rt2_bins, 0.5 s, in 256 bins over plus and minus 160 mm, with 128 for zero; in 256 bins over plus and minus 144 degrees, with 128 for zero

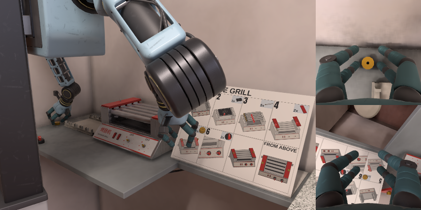R 323 -157 142, 44 14 -89, -53 84 -13, 36, tips 19 -26 131, 19 26 131, -19 26 131, -19 -26 131. L 178 659 32, -19 65 -74, 96 28 0, 35, tips 18 26 131, 19 -25 131, -19 -26 131, -19 26 131. Base. Camera -187 -763 445, 56 79 -24, 82 -58 -1

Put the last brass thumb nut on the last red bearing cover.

0 128 128 128 128 128 128 173 128 128 128 128 128 128 128 128 128 128 128 128 128 128 128 128 128 128 196 128 124 128 128 132 128 128 132 128 128 124 128 128 128 128
